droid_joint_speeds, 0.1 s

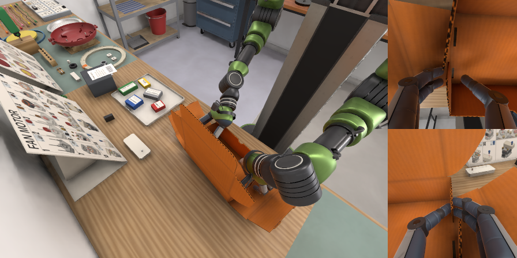R joints -17 -22 98 66 -20 36, 489 -110 846, 88 -11 -47, -11 -99 2, 0, tips 0 -8 144, 12 7 145, -12 6 146. L joints -5 10 85 41 -104 98, 468 116 841, -19 2 -98, -15 -99 1, 31, tips 0 25 145, 12 -24 147, -12 -24 146. Torso joints 692. Base. Camera 751 143 1391, -41 -43 -80, -74 68 1

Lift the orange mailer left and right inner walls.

[0.00, 0.00, 0.00, 0.00, 0.00, 0.00, 1.00, 0.000, 0.000, 0.000, 0.000, 0.000, 0.000, 0.000, 0.000, 0.000, 0.00, 0.00, 0.00, 0.00, 0.00, 0.00, 0.53, 0.000, 0.000, 0.000, 0.000, 0.000, 0.000, 0.000, 0.000, 0.000, 0.000, 0.000, 0.000, 0.00]
